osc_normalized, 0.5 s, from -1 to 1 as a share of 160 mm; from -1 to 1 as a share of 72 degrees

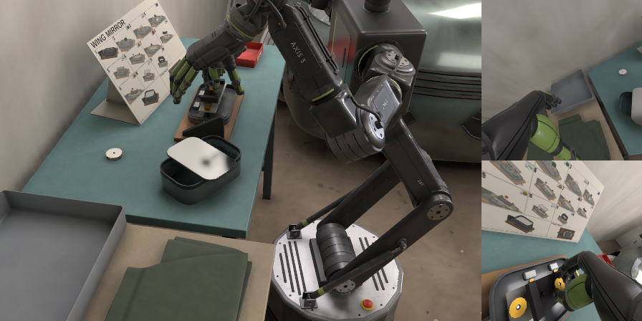R 439 -221 913, -1 0 -100, 42 -91 0, 16, tips 15 31 124, 24 62 125, 5 62 125, -10 42 56, -22 42 51. L 459 383 1272, 0 0 -100, -100 0 0, 96, tips 15 12 123, 21 -106 124, 4 -106 125, -13 -107 122, -28 -104 102. Base. Camera 467 1227 1791, -7 -77 -63, -100 8 1

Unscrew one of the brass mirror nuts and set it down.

[-0.010, -0.007, -0.001, 0.001, 0.001, 0.651, 0.57, -0.013, -0.145, 0.044, 0.015, 0.100, 0.029, -0.004, 0.072, 0.022, 0.000, 0.000, 0.000, 0.000, 0.000, 0.000, -0.002, -0.010, 0.004, 0.000, 0.000, 0.000, -1.00, 0.000, 0.000, 0.000, 0.000, 0.000, 0.000, 0.000, 0.000, 0.000, 0.000, 0.000, 0.000, 0.000, 0.000, 0.000, 0.000, 0.000, 0.000]
